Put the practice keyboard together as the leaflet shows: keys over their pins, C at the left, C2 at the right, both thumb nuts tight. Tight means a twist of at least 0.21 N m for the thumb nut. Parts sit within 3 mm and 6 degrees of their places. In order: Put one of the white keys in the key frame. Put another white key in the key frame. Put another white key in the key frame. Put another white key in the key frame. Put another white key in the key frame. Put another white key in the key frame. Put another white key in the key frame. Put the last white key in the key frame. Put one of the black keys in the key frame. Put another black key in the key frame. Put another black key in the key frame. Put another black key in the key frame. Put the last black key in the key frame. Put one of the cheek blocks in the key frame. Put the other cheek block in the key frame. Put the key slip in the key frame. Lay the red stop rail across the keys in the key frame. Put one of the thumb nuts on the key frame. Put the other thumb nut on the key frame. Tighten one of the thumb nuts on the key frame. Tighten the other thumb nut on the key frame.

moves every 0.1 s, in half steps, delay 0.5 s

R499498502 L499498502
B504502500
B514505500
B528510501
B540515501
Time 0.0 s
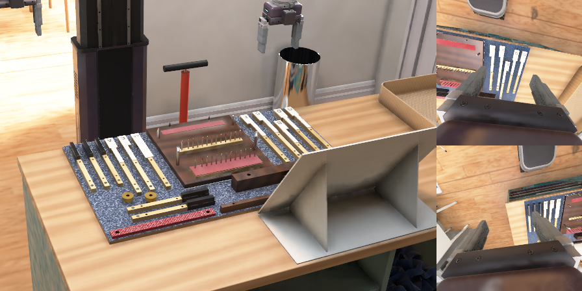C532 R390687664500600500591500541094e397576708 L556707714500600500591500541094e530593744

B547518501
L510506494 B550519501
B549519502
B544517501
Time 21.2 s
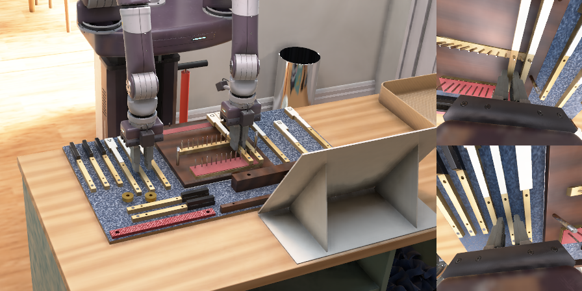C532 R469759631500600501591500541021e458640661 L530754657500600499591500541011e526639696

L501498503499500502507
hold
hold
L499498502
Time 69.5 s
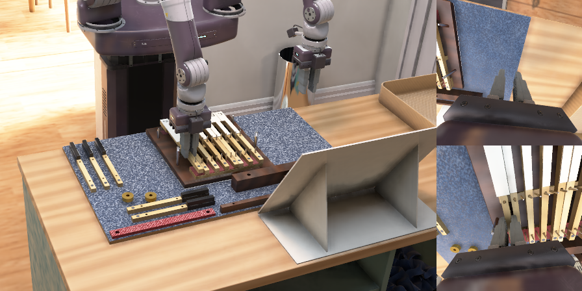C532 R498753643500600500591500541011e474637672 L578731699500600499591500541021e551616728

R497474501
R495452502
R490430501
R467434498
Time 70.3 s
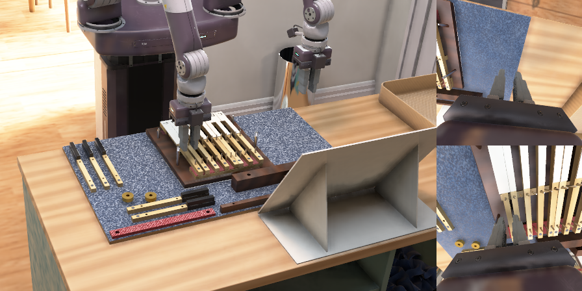C532 R497744643500600500591500541018e471630675 L578731699500600499591500541021e551616728

R399504485
R398508487
R400516486
R413530488502500501500
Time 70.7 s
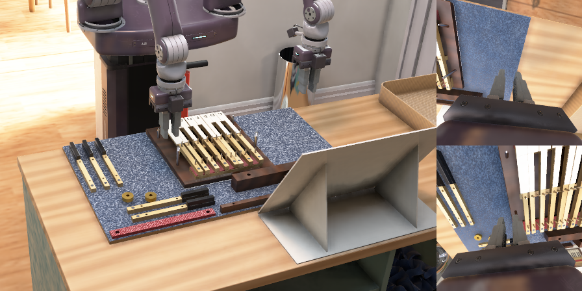C532 R477739640501600500591499541018e460624675 L578731699500600499591500541021e551616728

R431548492
R457552495
R480542498
R495528502
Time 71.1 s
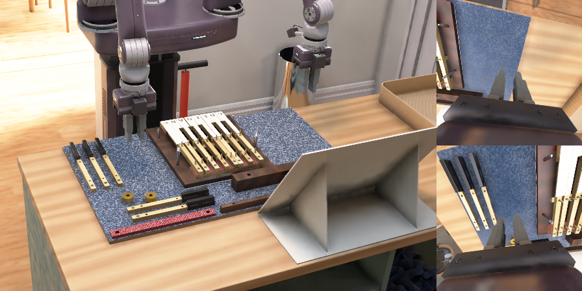C532 R459741637501600500591499541021e448623671 L578731699500600499591500541021e551616728

R499516502
R499506502
R499502502
hold
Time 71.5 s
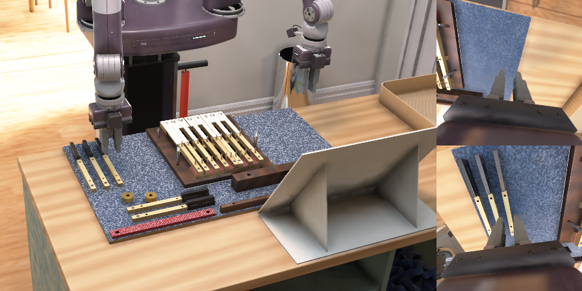C532 R449751636501600501591499541021e443630665 L578731699500600499591500541021e551616728

hold
hold
R499512502
R499526502
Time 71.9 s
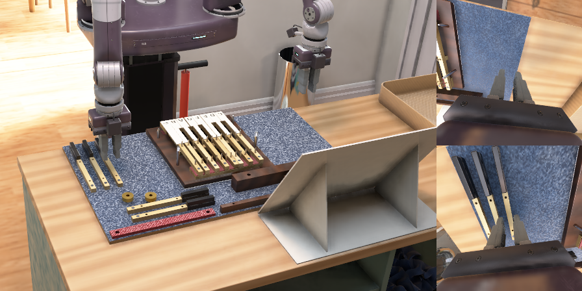C532 R449753636500600501591499541021e444632664 L578731699500600499591500541021e551616728

R499530502
R501530503
R501524503
R499514502
R499506502
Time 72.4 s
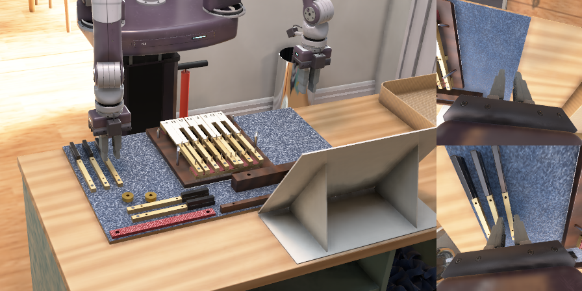C532 R449756636500600501591499541021e444635662 L578731699500600499591500541021e551616728

hold
R499498502
R499498502498500499479
hold
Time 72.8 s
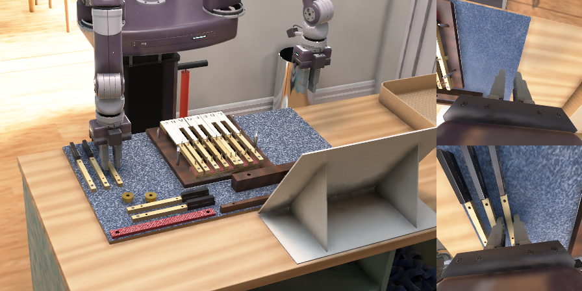C532 R449761636500600501591499541021e445639660 L578731699500600499591500541021e551616728

R499498502
hold
hold
hold
